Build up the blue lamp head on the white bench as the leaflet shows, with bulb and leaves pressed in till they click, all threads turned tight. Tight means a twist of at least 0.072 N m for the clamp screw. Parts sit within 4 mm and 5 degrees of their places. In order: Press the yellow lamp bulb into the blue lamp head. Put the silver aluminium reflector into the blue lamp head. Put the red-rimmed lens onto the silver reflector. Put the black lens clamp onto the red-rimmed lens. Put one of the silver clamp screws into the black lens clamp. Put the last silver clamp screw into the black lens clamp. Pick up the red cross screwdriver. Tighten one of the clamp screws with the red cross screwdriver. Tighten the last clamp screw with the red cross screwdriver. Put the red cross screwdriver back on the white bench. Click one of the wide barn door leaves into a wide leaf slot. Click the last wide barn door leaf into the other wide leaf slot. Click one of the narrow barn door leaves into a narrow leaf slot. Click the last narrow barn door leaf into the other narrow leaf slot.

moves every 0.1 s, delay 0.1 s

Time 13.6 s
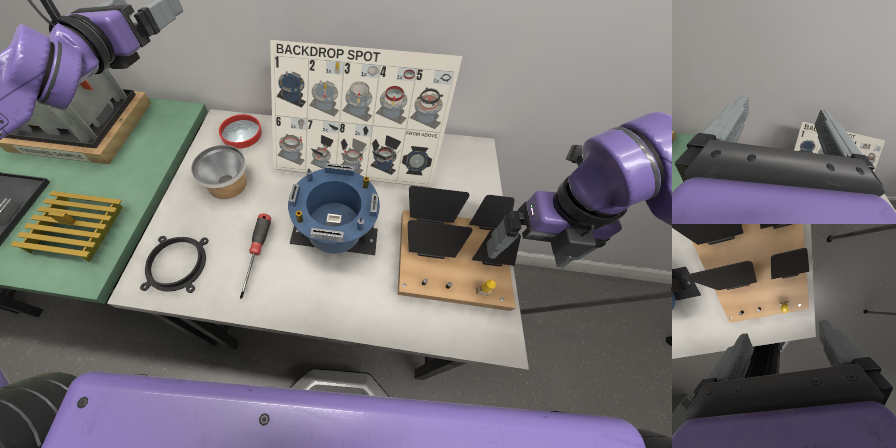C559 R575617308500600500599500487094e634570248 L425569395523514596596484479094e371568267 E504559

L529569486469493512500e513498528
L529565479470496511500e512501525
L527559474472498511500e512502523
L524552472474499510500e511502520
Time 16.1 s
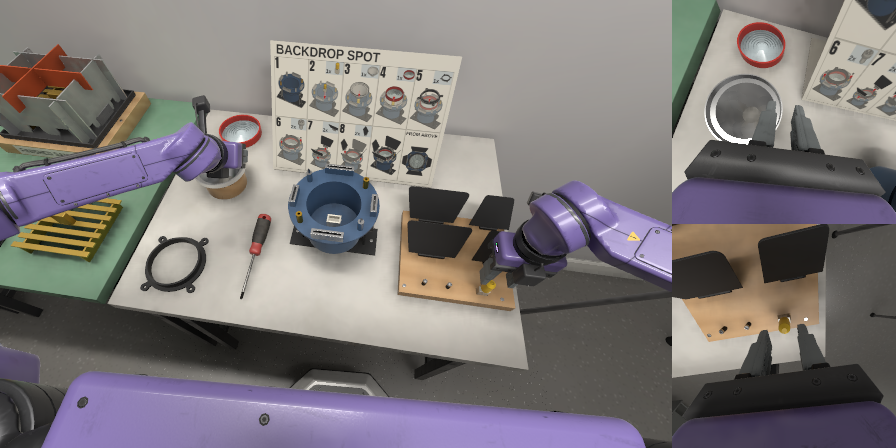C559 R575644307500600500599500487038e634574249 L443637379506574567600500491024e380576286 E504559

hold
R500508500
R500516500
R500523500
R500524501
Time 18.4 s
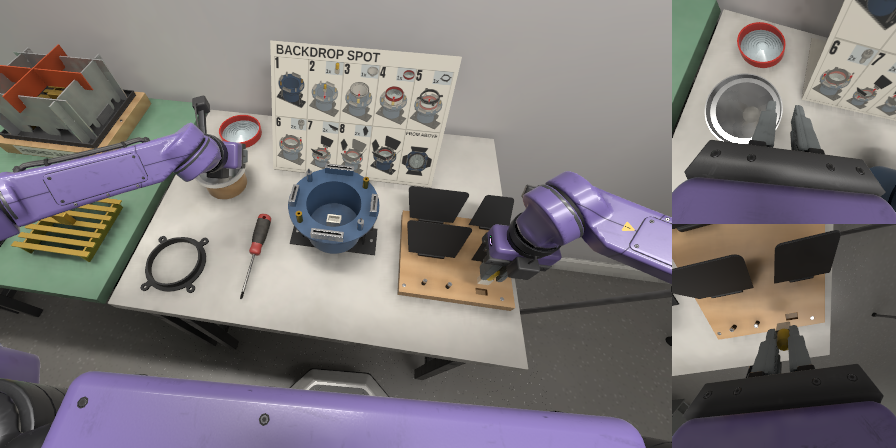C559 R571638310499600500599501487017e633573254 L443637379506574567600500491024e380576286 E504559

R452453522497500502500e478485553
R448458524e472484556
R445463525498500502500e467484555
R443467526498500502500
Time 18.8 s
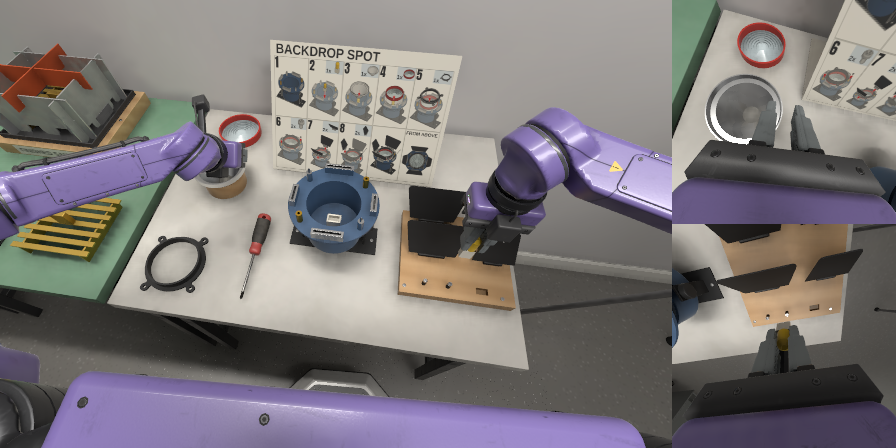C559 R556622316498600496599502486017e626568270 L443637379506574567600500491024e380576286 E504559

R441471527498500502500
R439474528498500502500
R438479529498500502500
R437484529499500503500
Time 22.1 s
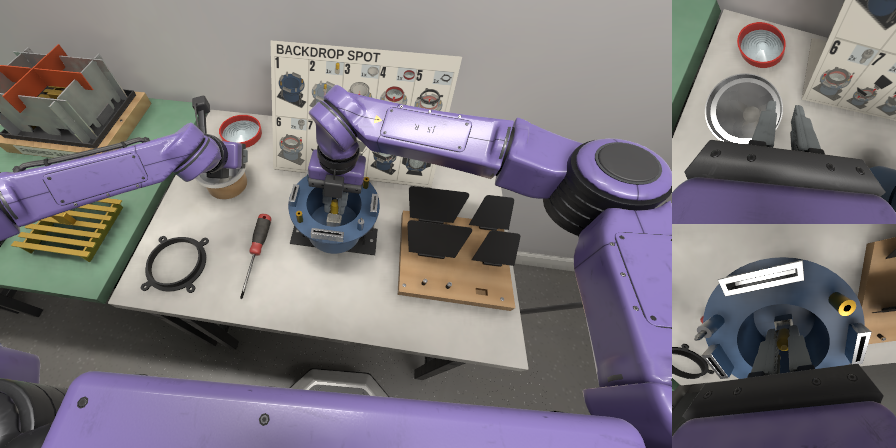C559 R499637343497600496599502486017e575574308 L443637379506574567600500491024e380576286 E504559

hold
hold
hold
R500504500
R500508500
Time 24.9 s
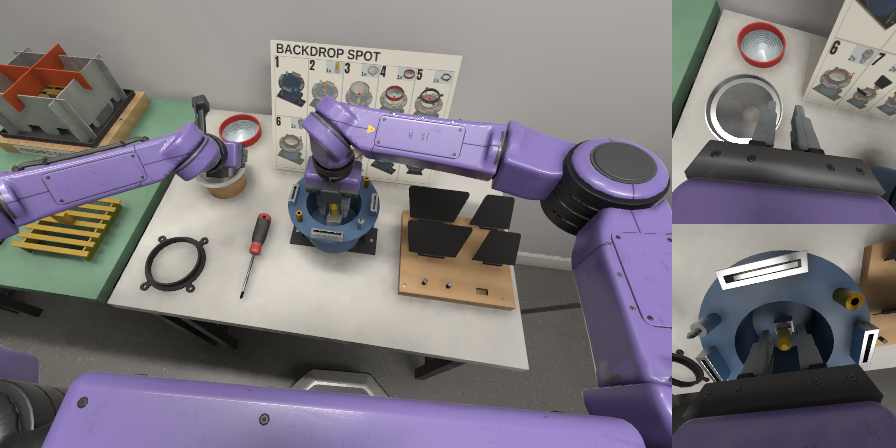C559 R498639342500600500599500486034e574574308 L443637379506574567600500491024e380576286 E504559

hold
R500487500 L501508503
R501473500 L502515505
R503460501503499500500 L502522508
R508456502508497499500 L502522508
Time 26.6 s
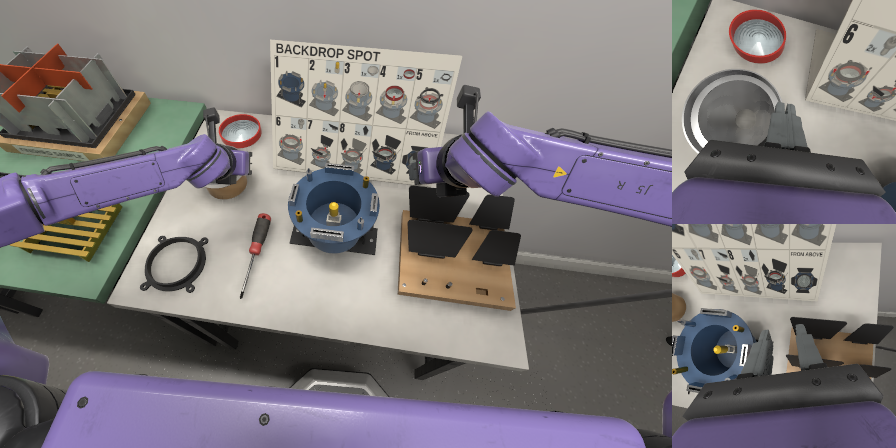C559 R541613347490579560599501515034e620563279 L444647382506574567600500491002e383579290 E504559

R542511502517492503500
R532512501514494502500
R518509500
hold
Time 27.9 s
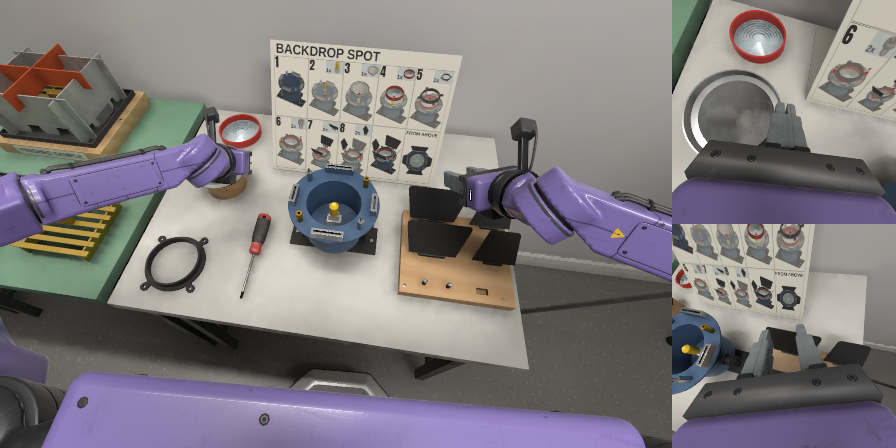C559 R556617348481564574597501524034e632572256 L444645382506574567600500491002e383579290 E504559

L502462499500501500500
L509456496500506500500
L517451492500512500500
L529448485500517500500
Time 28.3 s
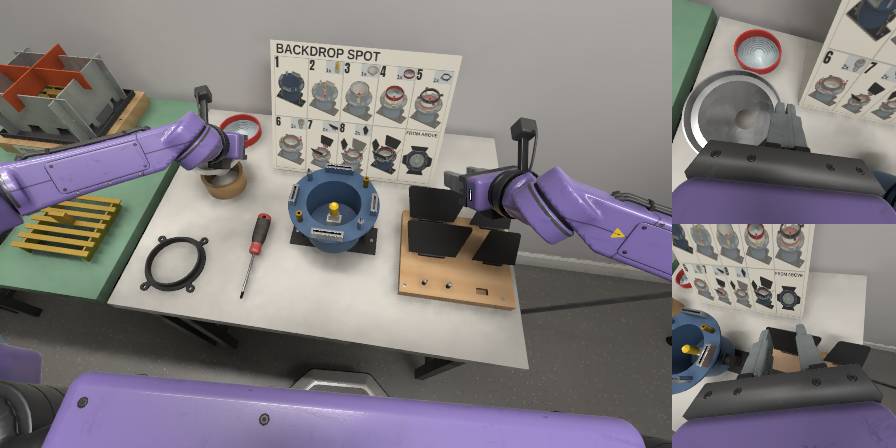C559 R556617348481564574597501524034e632572256 L445632382508574567599500488002e382575288 E504559

L538448479500520500500
L546451474500522500500
L550455470500522500500e502489502
L553459467499523500500
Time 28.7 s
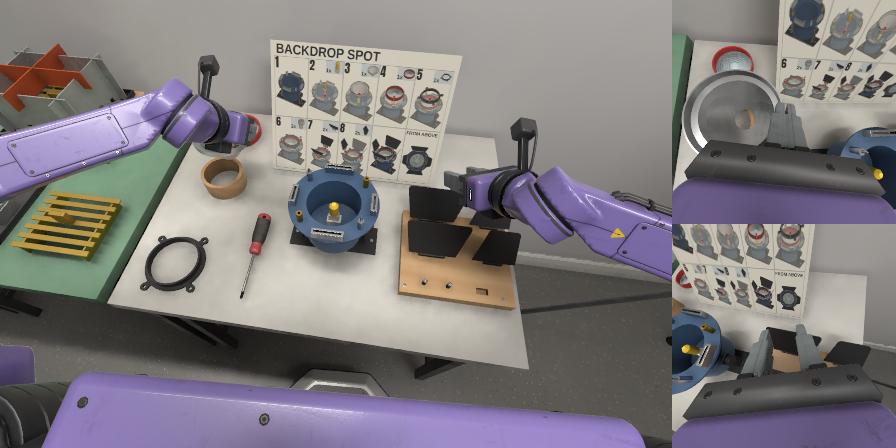C559 R556617348481564574597501524034e632572256 L457616375522574563594500467002e381569287 E504559

L555463464499522500500
L555465462500523500500
L555468460500522500500
L554470457500522500500
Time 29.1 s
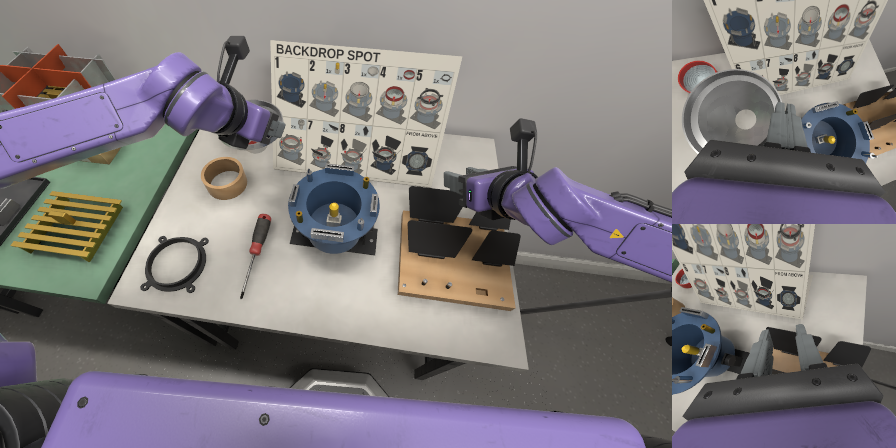C559 R556617348481564574597501524034e632572256 L475604364537574555583500444002e383566289 E504559

L553473454500522500500
L552478451500523500500
L550485447500523500500
L544499445500523500500
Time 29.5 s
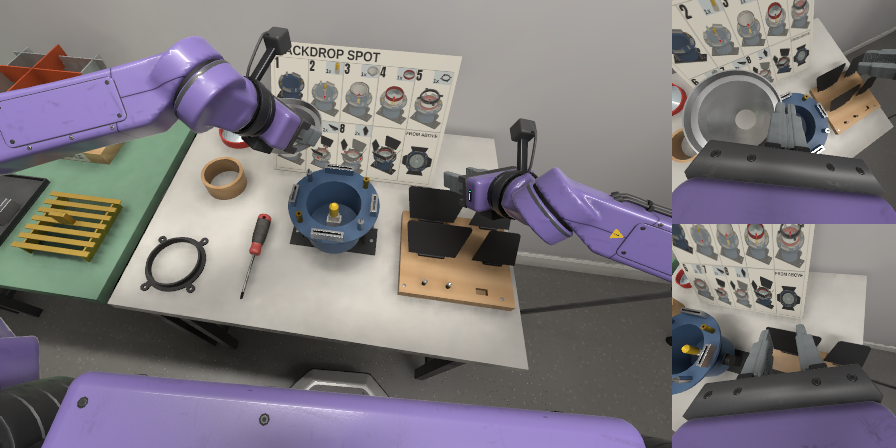C559 R556617348481564574597501524034e632572256 L492595349549575545567500426002e387561293 E504559

L537516445500523500500e507507509
L526536453500523499500e503520506
L515549465499522499500
L507551478499518499500
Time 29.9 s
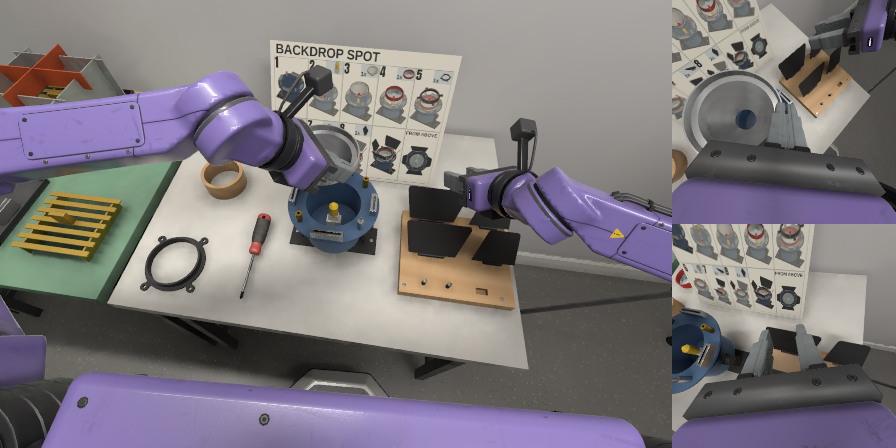C559 R556617348481564574597501524034e632572256 L504601332559575531545501411002e390562296 E504559

L502544488500513500500
L500529494500507500500
hold
hold
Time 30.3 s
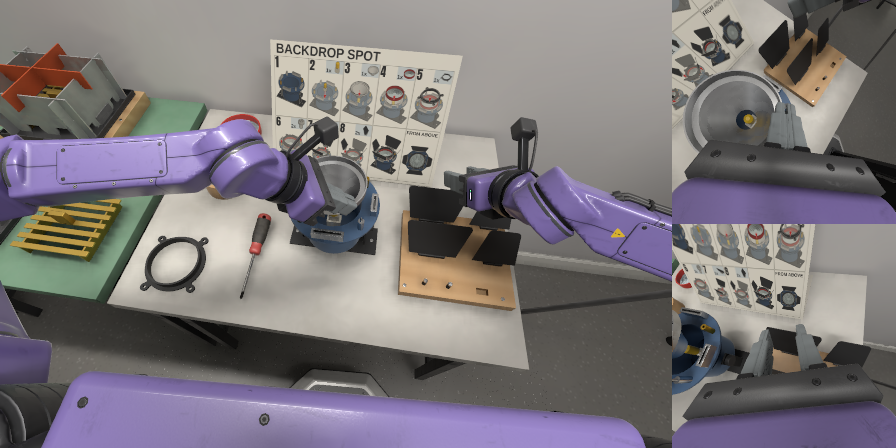C559 R556617348481564574597501524034e632572256 L505614328563574521532500405002e389569296 E504559

hold
hold
L501509501501500500500
L502518501
L501527501
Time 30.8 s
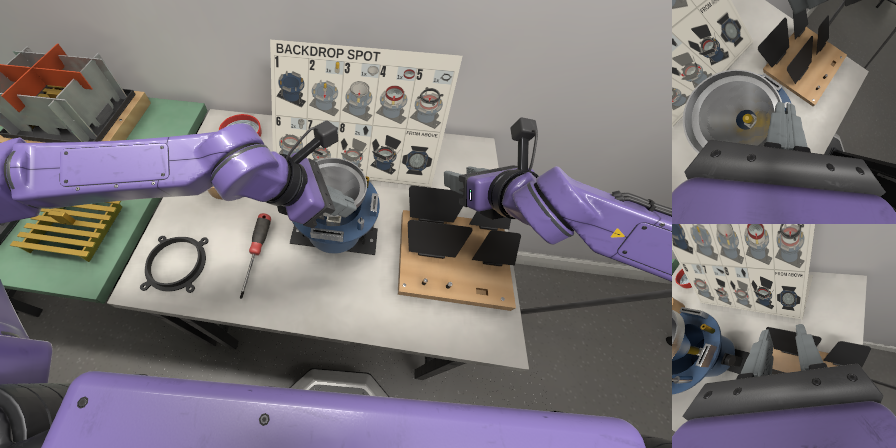C559 R556617348481564574597501524034e632572256 L505616328563574521532500405002e389570296 E504559

L500529500
L499526500
L500521500
L500513500501500500500
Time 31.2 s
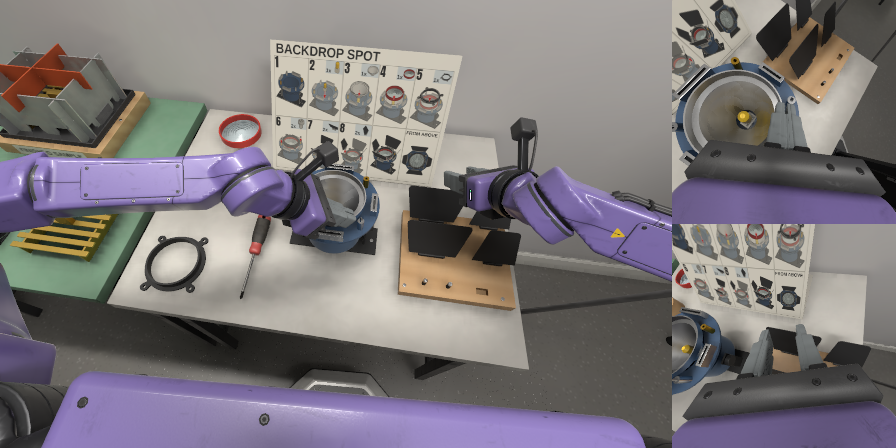C559 R556617348481564574597501524034e632572256 L506625328564574521532500405002e390573297 E504559

hold
hold
hold
L500500500500500500510
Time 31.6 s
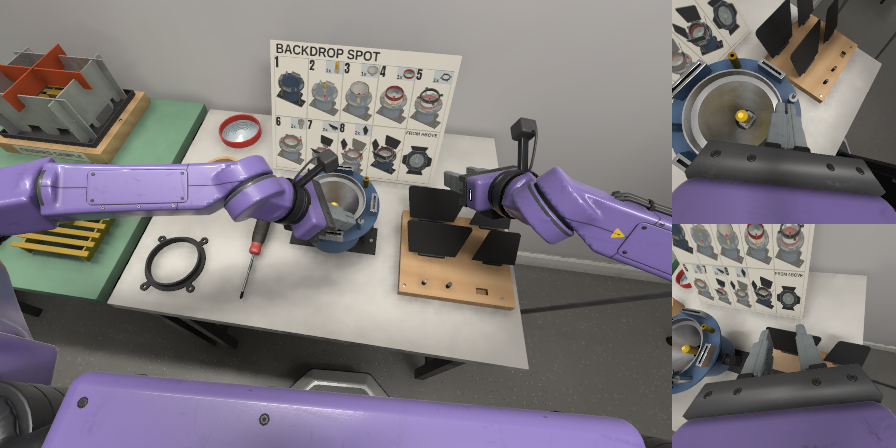C559 R556617348481564574597501524034e632572256 L506627328564574522531501405002e390575297 E504559

hold
hold
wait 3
L497491501499499500500
L493481505500498499500
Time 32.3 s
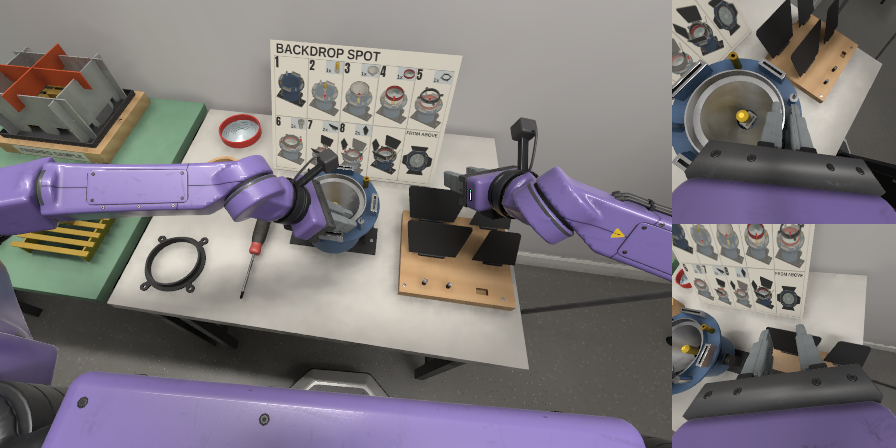C559 R556617348481564574597501524034e632572256 L506627328564574522532501405012e390575297 E504559

L481469514500494499500
L467466524501490498500
L456473536501487498500
L450482544501486498512
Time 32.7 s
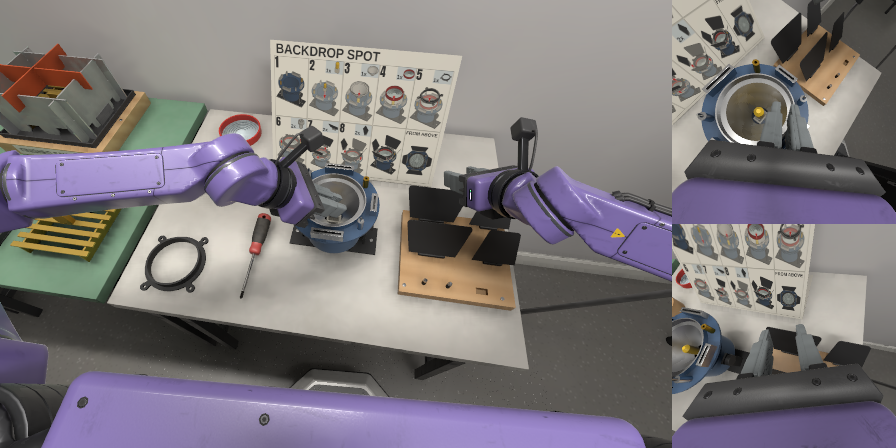C559 R556617348481564574597501524034e632572256 L499618333563573527538501408012e386572294 E504559

L447492549500486498500
L447497550501486498500
L447502552501486498500
L448505553501486499500
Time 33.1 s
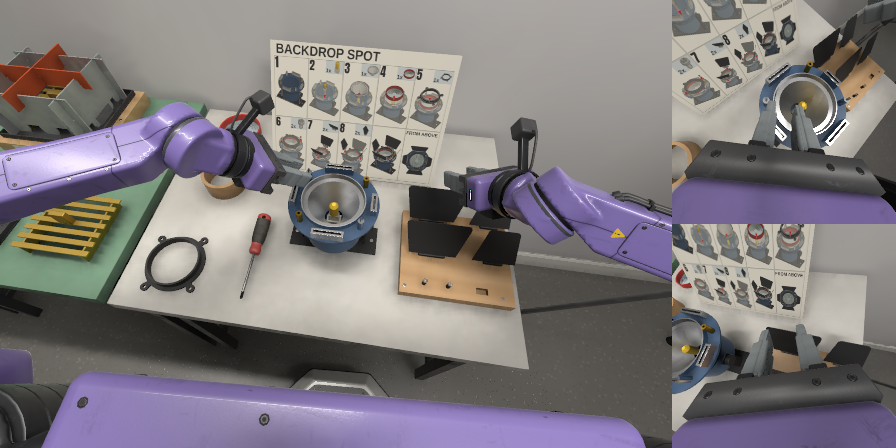C559 R556617348481564574597501524034e632572256 L482615349560571537553500415024e379571284 E504559

L450509554501486499500
L452511555501486499500e498507498
L454514557502485498500e502508504
L456517557502485498500e506508508
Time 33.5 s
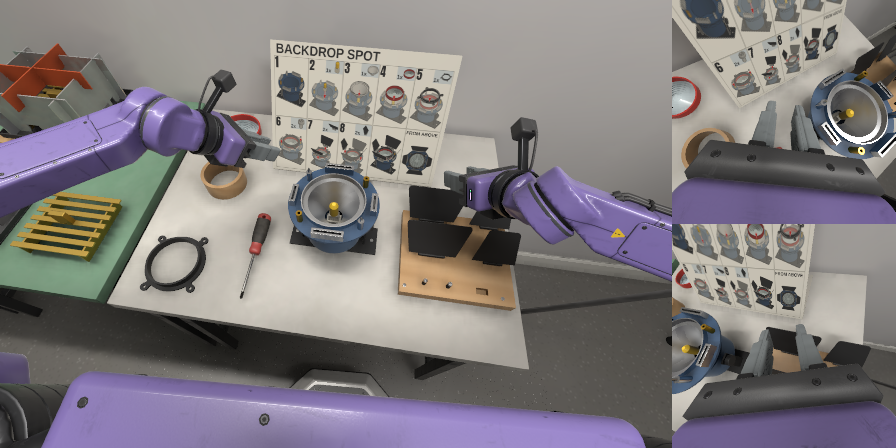C559 R556617348481564574597501524034e632572256 L465618366554570547565500424024e377572281 E504559

L459519559502485499500e509508513
L462523559502485499500
L466526560502485499500
L470529560502485499500
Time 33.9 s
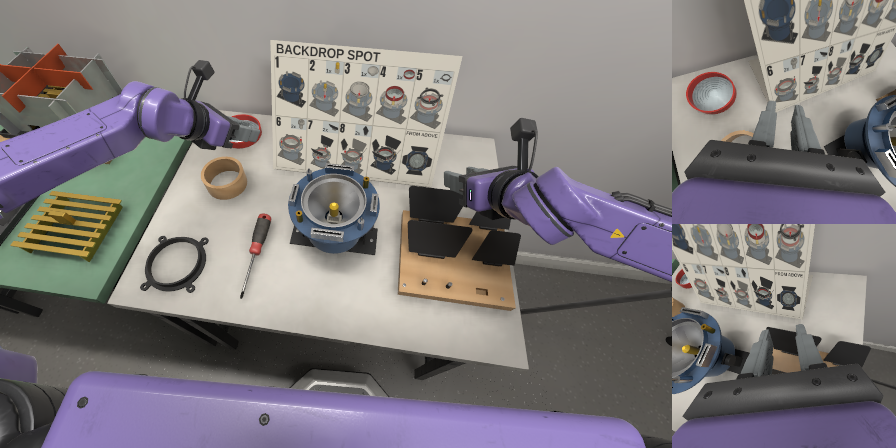C559 R556617348481564574597501524034e632572256 L452625386547568556577500436024e379575285 E504559

L475533560502486499500
L480536559502486499500
L487542556503485499500
L493544552503485499500
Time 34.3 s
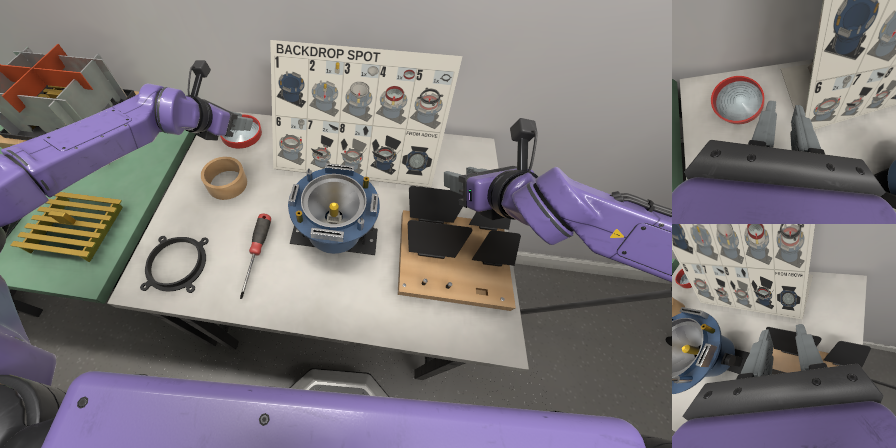C559 R556617348481564574597501524034e632572256 L443635405538567564586499449024e387579294 E504559

L498542542502487500500
L501535531502490500500
L502522518
L502511508
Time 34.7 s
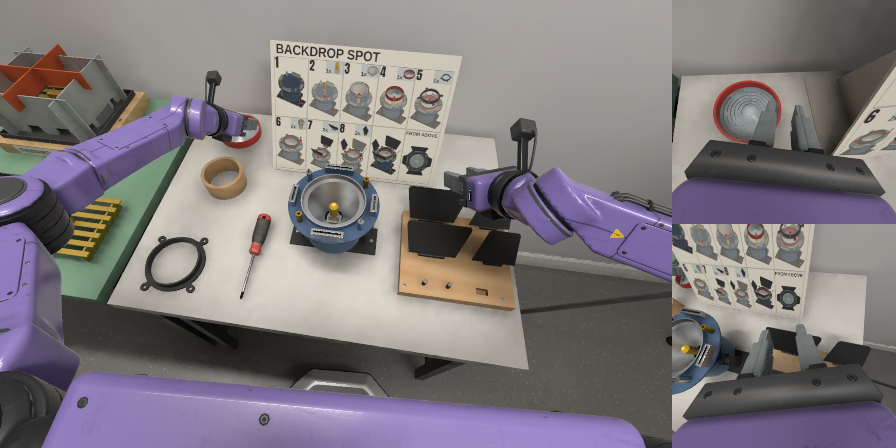C559 R556617348481564574597501524034e632572256 L441649418530565570592500461024e399587303 E504559

hold
hold
L501501500
hold
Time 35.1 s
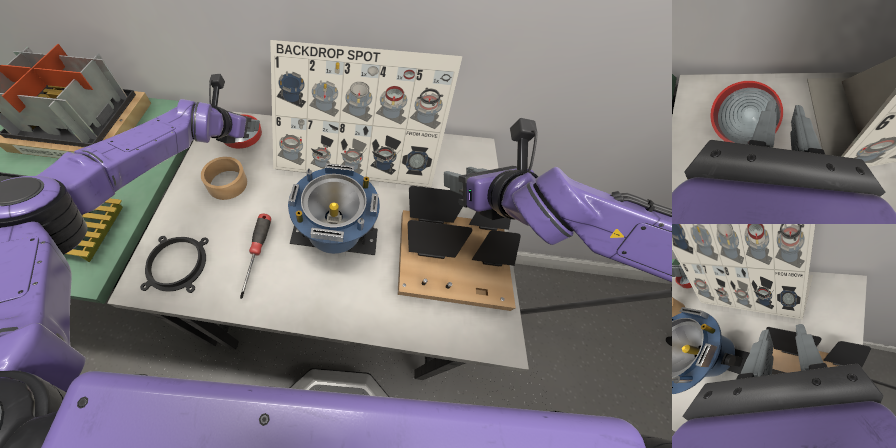C559 R556617348481564574597501524034e632572256 L442650420528565571593500463024e402588305 E504559

L502505502
L503511504
L505518507
L505522509
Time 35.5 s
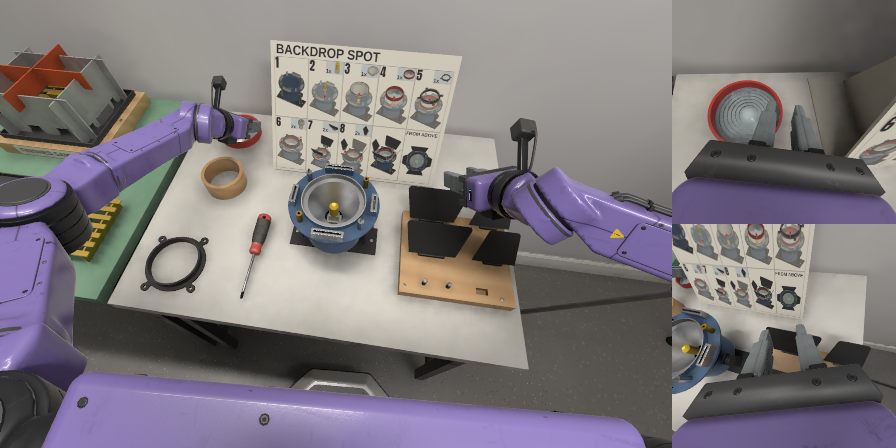C559 R556617348481564574597501524034e632572256 L443652421529565571593500463024e404589305 E504559

L505521510
L503518508
L502512505
hold
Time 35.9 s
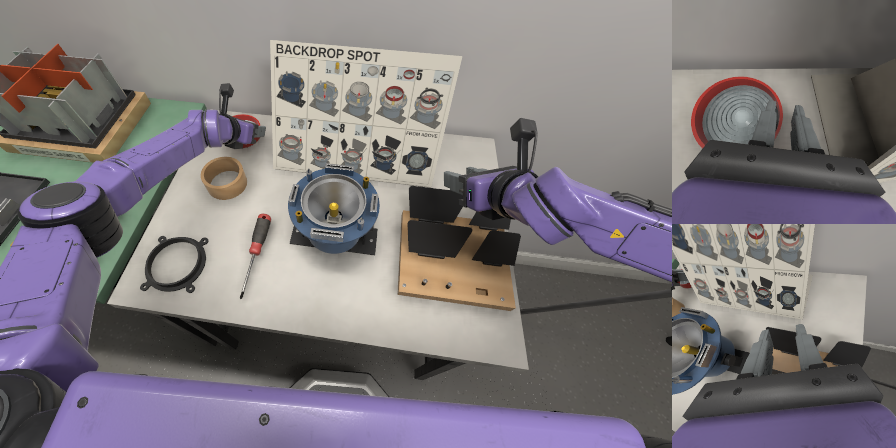C559 R556617348481564574597501524034e632572256 L444659423529565571593500462024e410594307 E504559

hold
hold
L500500500500499500476
hold
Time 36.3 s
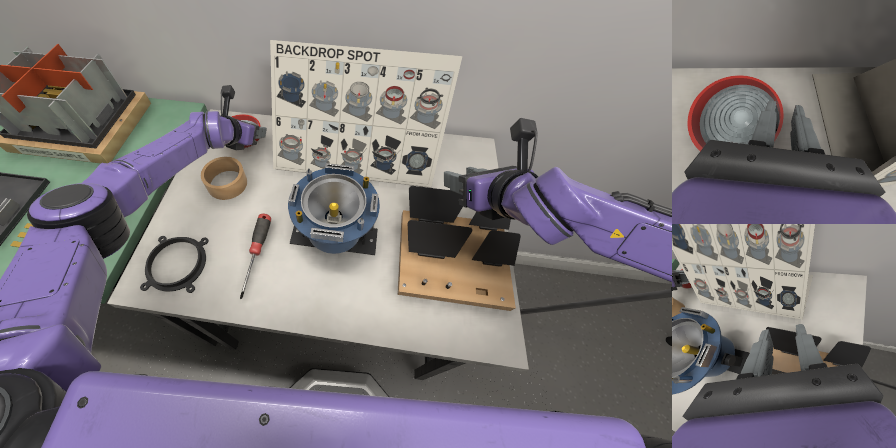C559 R556617348481564574597501524034e632572256 L444660424528565571593500463024e412595308 E504559

L500500500
L500500500500500500500
hold
hold
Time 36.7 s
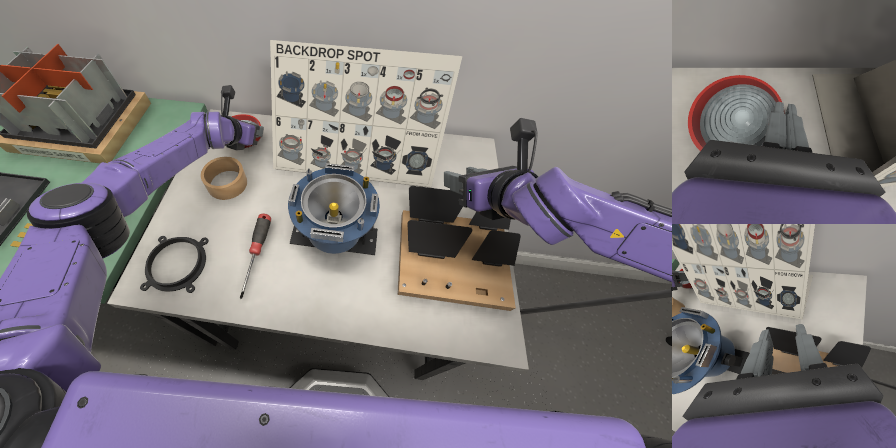C559 R556617348481564574597501524034e632572256 L444660424528565571593500463005e412595308 E504559

hold
L500487499
L500471497
L500451494500501500500
L502439488
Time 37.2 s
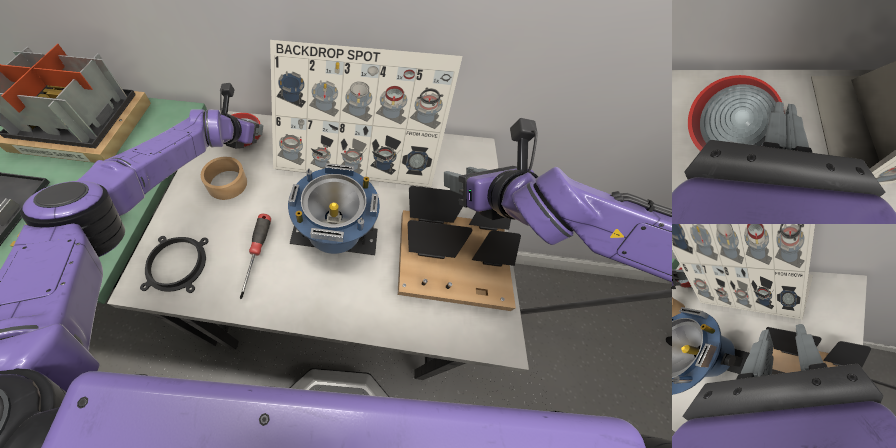C559 R556617348481564574597501524034e632572256 L444657423528565571593500463005e410593307 E504559

L505433480
L508433473500501500500
L512436465e465468480
L516441459
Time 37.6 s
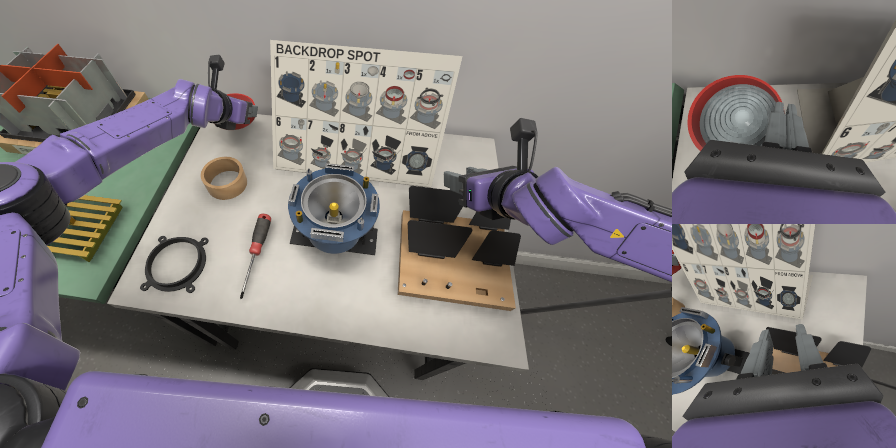C559 R556617348481564574597501524034e632572256 L445637419529564571593500463005e399581304 E504559

L522447453500501500500
L526453449500502500500
L531460446
L535466444
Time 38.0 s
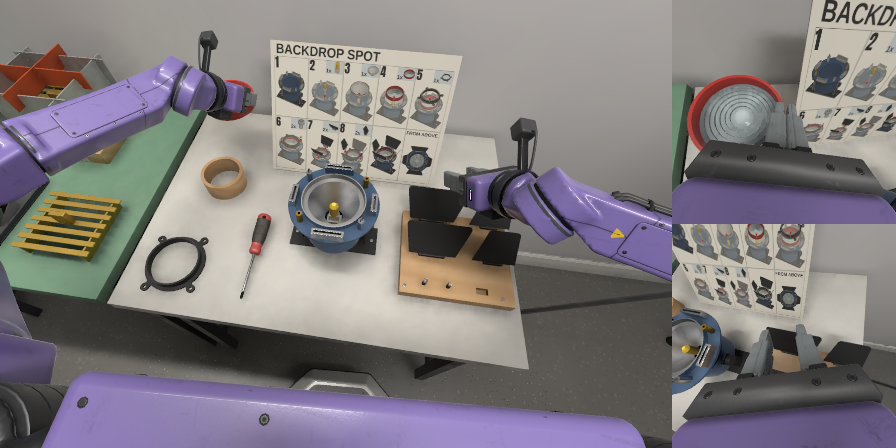C559 R556617348481564574597501524034e632572256 L452619404529564571592500462005e389572296 E504559

L539472443
L542477443499501500500
L545482443
L547486444
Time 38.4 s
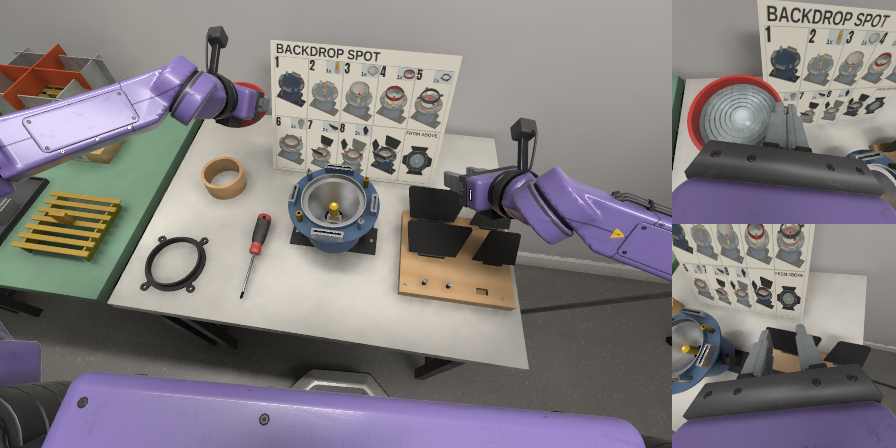C559 R556617348481564574597501524034e632572256 L464608386530564571592500461005e385567291 E504559

L549490444500502500500
L550494445e515495514
L552498446e520495519
L553502447e527493524
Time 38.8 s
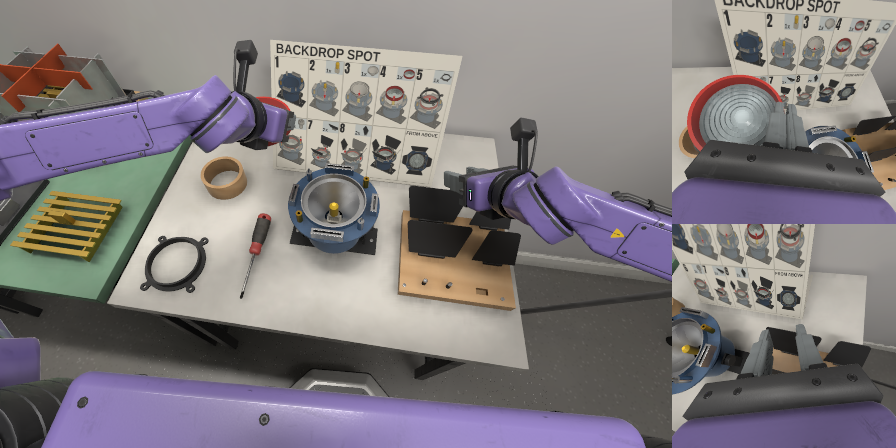C559 R556617348481564574597501524034e632572256 L479605368531564570592500460005e387564293 E504559

L554506449500501500500
L554510451
L552519454
L549526458500502500500
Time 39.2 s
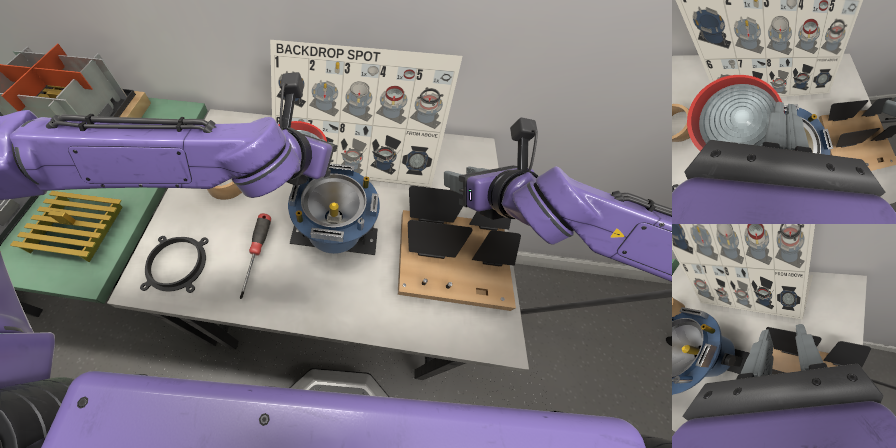C559 R556617348481564574597501524034e632572256 L497606351531565570591500459005e397562302 E504559

L539531467
L528530477
L515521488
L506511494
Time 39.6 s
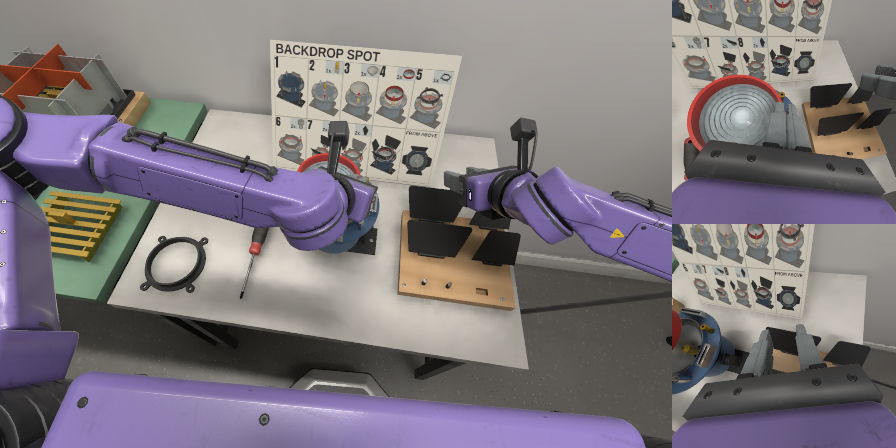C559 R556617348481564574597501524034e632572256 L511615340532565569591500458004e411562310 E504559

hold
hold
hold
hold
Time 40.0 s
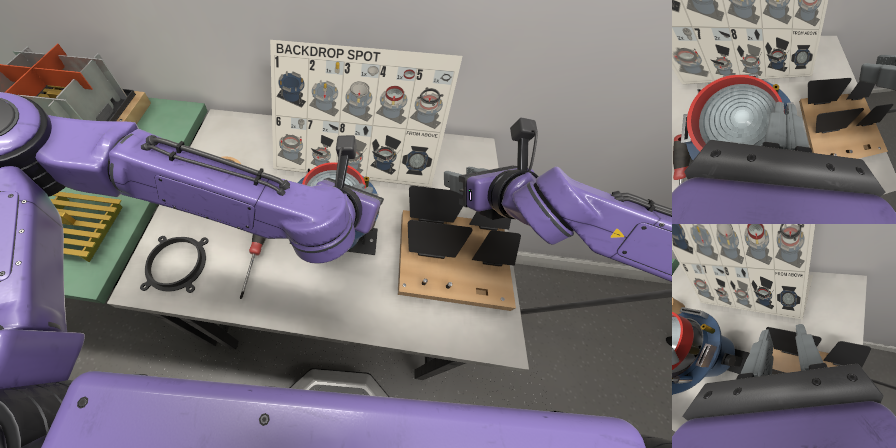C559 R556617348481564574597501524034e632572256 L513618338533565569591500458004e414564311 E504559

L500502502500497499500
L499506503499495498500
L499510503
L499513501
L500515500
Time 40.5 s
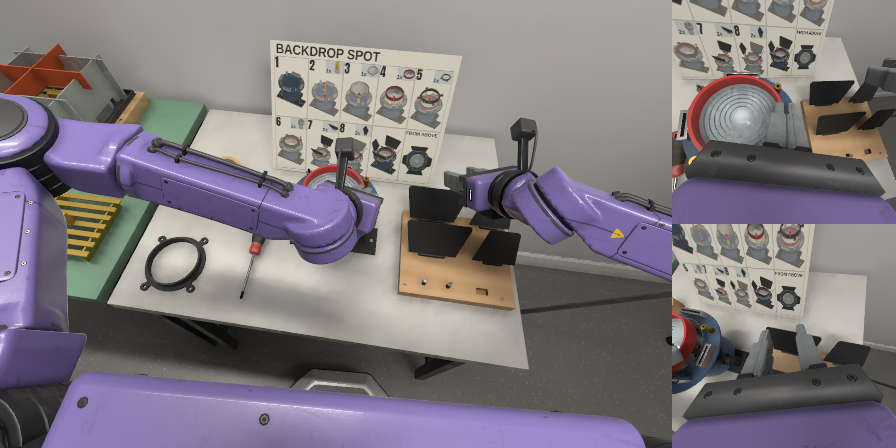C559 R556617348481564574597501524034e632572256 L512620339531565570592498461004e414565312 E504559

L500515500
L500511500
hold
hold
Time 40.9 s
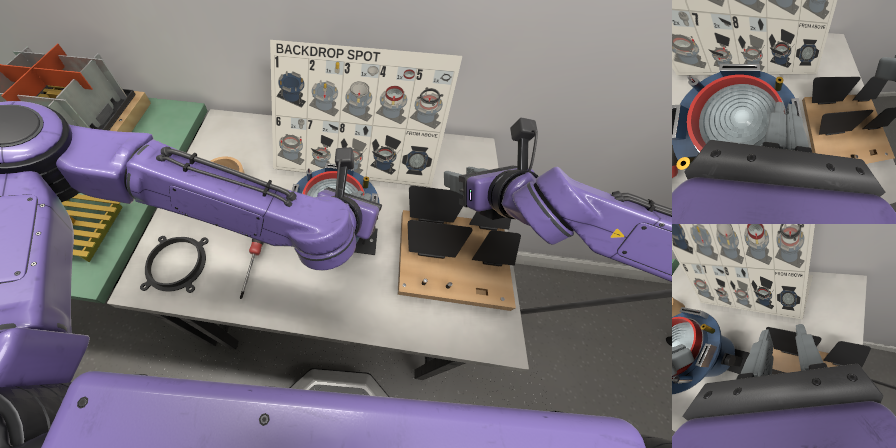C559 R556617348481564574597501524034e632572256 L513624339531565570592498462004e415567312 E504559

L500501499500500500500
hold
hold
hold
L500500500
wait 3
L500500500500500500510
L500500500500500500507
hold
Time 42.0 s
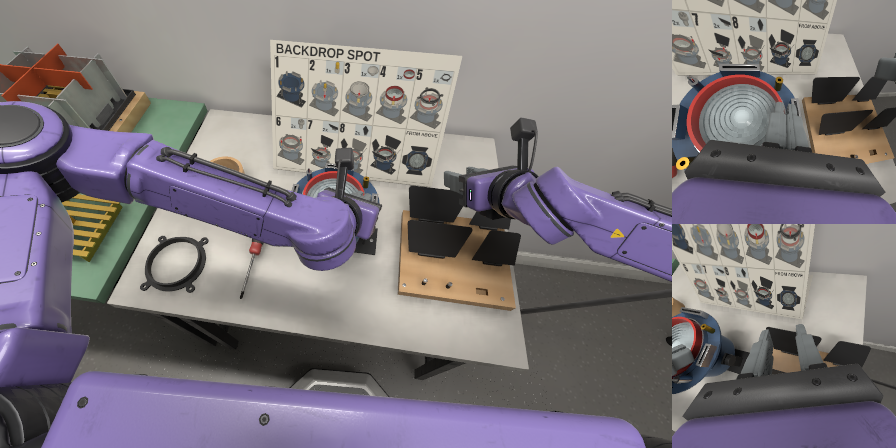C559 R556617348481564574597501524034e632572256 L513624339531564570592497462015e415567312 E504559

hold
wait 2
L497489502
L493478506500499500500
L483465515500497500500
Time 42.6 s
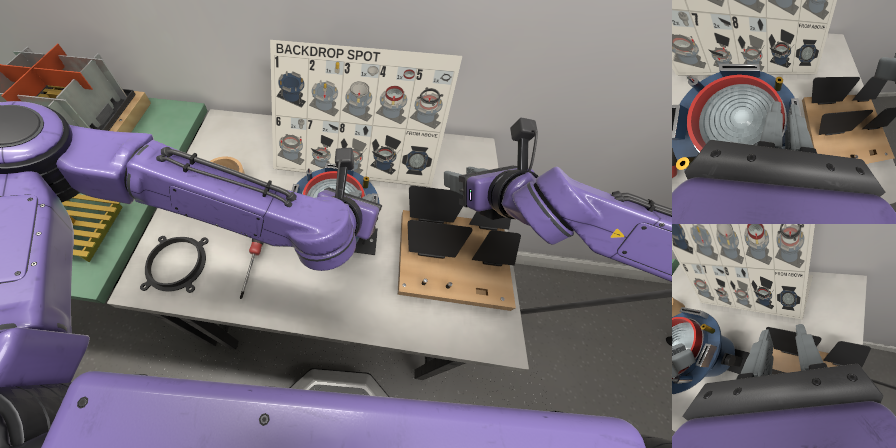C559 R556617348481564574597501524034e632572256 L512624339531565570592497461011e415567312 E504559

L471460524500496500500
L457465531500495500500
L445477534500495500500
L437492532500495500500
